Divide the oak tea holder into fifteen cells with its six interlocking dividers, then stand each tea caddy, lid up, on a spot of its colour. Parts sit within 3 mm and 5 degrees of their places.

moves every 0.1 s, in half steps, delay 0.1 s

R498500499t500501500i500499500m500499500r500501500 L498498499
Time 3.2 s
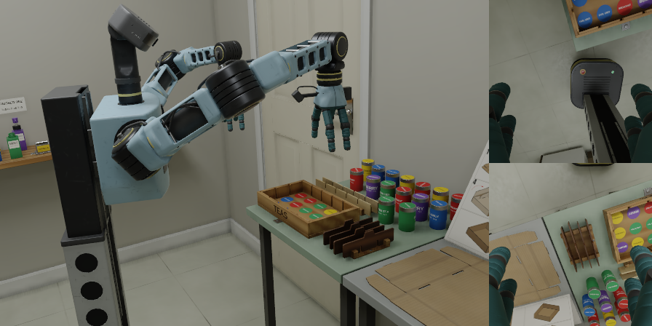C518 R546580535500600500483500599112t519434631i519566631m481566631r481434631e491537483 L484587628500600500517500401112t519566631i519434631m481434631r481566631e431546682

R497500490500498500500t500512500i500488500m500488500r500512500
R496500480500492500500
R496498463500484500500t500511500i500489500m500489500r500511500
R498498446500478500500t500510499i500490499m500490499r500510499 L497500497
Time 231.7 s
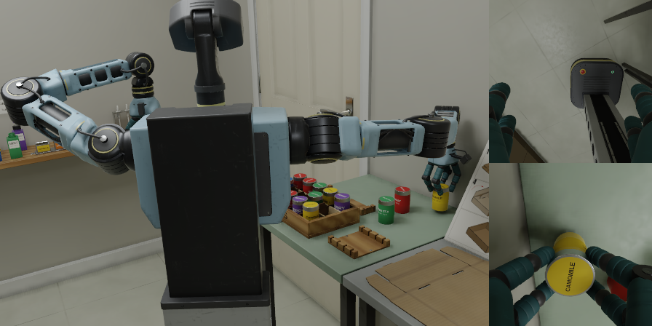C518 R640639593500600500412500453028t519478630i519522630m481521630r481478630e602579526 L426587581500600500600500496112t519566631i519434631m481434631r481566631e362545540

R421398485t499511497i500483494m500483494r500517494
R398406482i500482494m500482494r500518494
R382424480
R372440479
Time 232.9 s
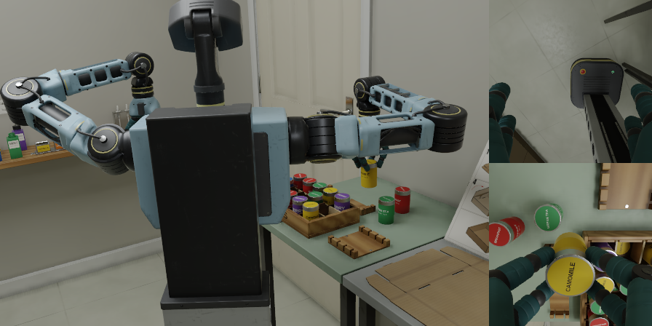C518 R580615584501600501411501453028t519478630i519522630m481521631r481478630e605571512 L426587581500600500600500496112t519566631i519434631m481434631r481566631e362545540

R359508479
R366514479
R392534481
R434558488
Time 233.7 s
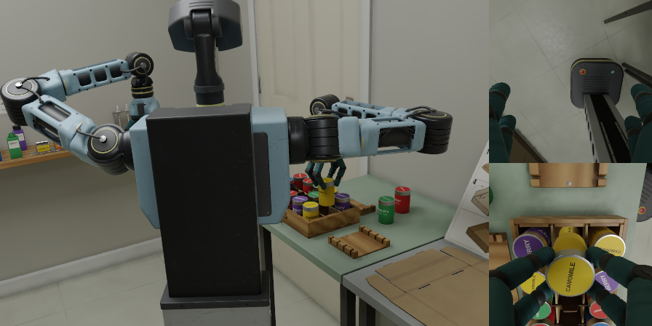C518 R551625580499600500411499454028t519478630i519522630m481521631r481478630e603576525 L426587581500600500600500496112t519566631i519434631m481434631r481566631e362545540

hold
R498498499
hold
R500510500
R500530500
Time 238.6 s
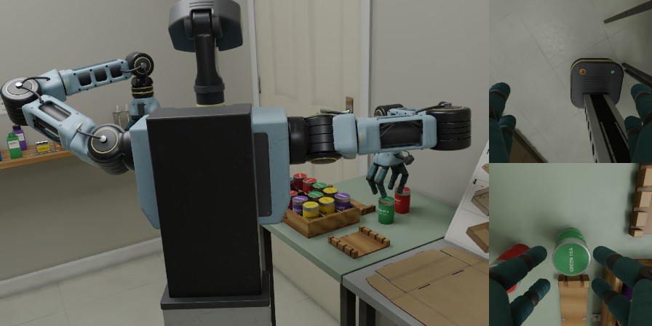C518 R596634581500600501411500454043t519470631i519529631m481530631r481471631e605570506 L426587581500600500600500496112t519566631i519434631m481434631r481566631e362545540

hold
R498520499
R498538499
R498548499
R499540497t499505500i500496500m500495500r500504500
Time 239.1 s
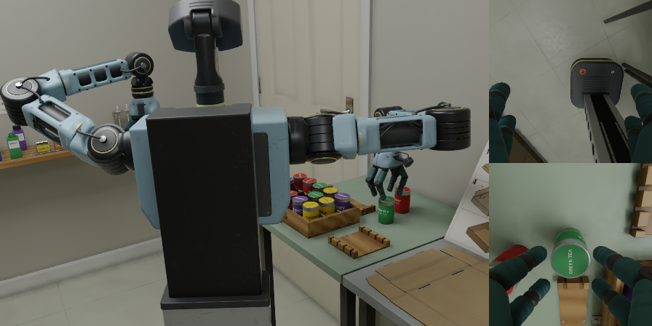C518 R595637582500600501411500454043t519470631i519529631m481530631r481471631e605570506 L426587581500600500600500496112t519566631i519434631m481434631r481566631e362545540

R499526497
R499514497t500505500i500496500r500504500
Rt500505500i500496500m500495500r500504500
Rt500501500i500499500m500499500r500500501
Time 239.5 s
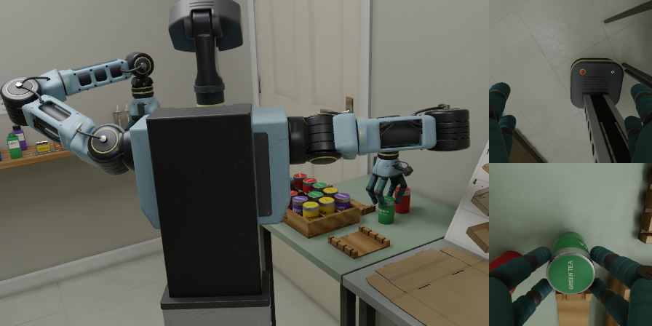C518 R595643582500600501411500454035t518474631i519526631m481526631r481474631e605571507 L426587581500600500600500496112t519566631i519434631m481434631r481566631e362545540

Rt500508498i500488497m500488497r500512497
Rt500514495i500479493m500480493r500520493
Rm500480493r500520493
R498494499t500510497i500486496m500485495r500514496
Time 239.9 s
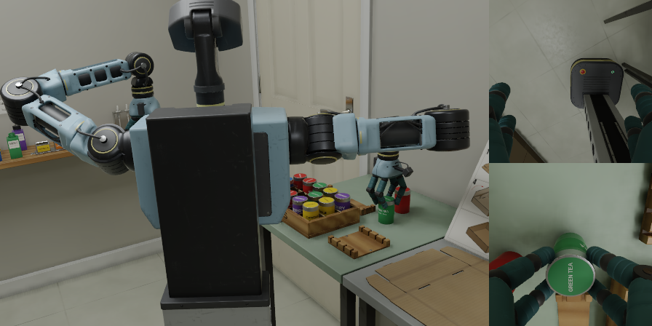C518 R595643582500600501411500454028t519478631i519522630m481522630r481478630e605571507 L426587581500600500600500496112t519566631i519434631m481434631r481566631e362545540

R496470499t500508498i500487496m500487496r500512497
R491442501t499507498i500488497m500488496r500511497
R474410508t499506498i500489497m500489497r500510497
R455394514t499507498r500511497
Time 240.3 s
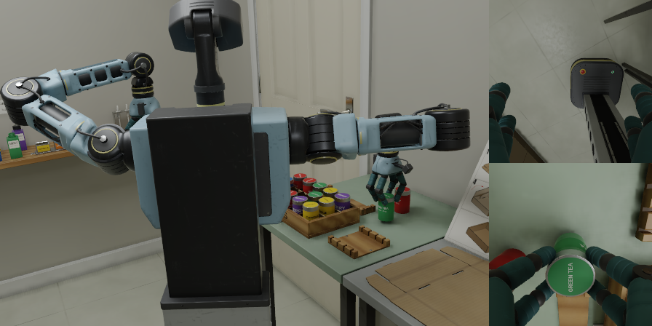C518 R595639582500600501411500454027t519479630i519522630m481522630r481478630e605570507 L426587581500600500600500496112t519566631i519434631m481434631r481566631e362545540

R430394524t500508498i500487496m500487496r500512496
R412406533t500509497i500486495m500485495r500514495
R394426542t500510497i500485495m500484495r500515495e492522584
R382446546t499509497r500514495e485522598
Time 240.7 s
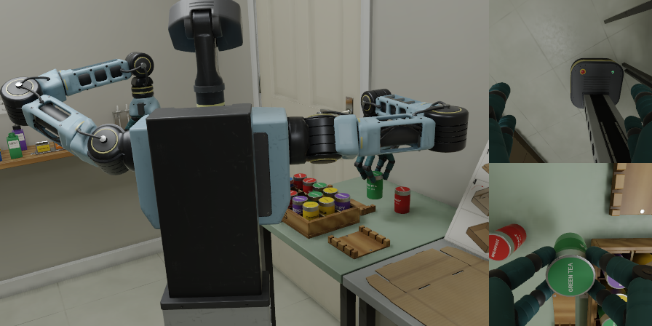C518 R585622585500600501411501454027t519478630i519522630m481522630r481478630e605571511 L426587581500600500600500496112t519566631i519434631m481434631r481566631e362545540

R375468548m500485495e476520604
R373484549
R371492548499498502500
R371498548
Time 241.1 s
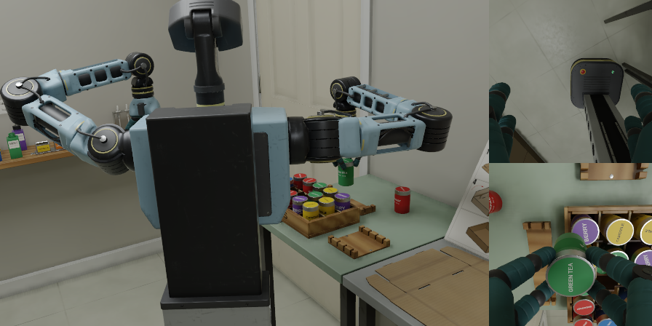C518 R565615594500600501411501454027t519479630i519522630m481522630r481478630e602575529 L426587581500600500600500496112t519566631i519434631m481434631r481566631e362545540

R374510547
R383526544
R418548529
R457562513
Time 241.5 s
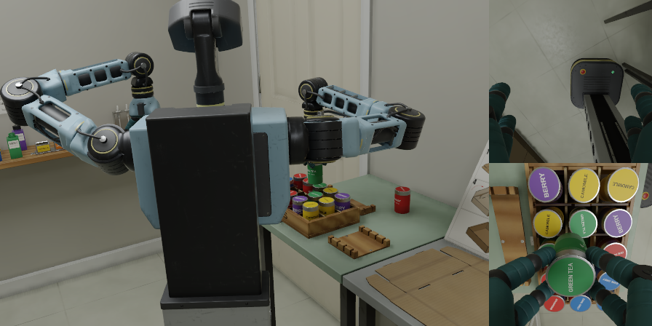C518 R546616602500600500411500454027t519479630i519522630m481522630r481478630e592579547 L425587581500600500600500496112t519566631i519434631m481434631r481566631e362545540

R489552502
R501528498
hold
Rt500505499i500490497m500490497r500509498
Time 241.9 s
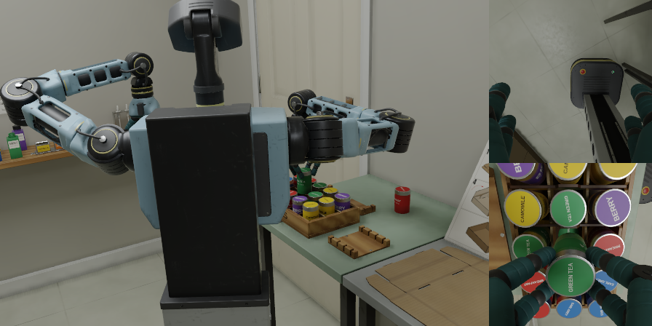C518 R538625605499600500411499454027t519479630i519522630m481522630r481478630e589582550 L425587581500600500600500496112t519566631i519434631m481434631r481566631e362546540

hold
hold
hold
R503498497
